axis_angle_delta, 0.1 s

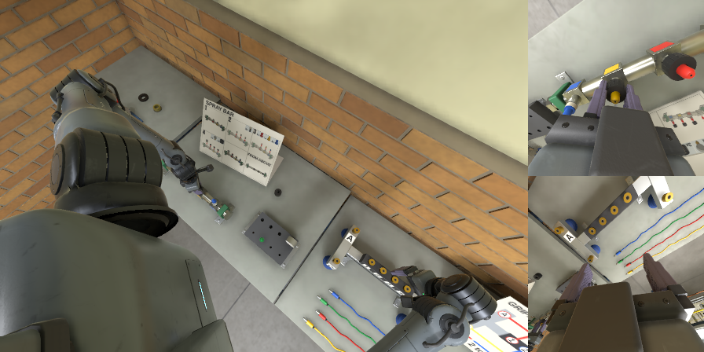R 562 -151 311, 0 0 -100, 0 -100 0, 94. L 42 498 106, 0 0 -100, 13 99 0, 33. Base. Camera 183 55 1045, 15 37 -91, 92 -38 0

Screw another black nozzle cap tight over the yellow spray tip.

right position: 0.0 0.0 0.0
left position: 0.0 -0.1 0.0; rotation: 0.02 0.05 -1.00 8.5; gripper: 4.7
base: 0.0 0.0 0.0
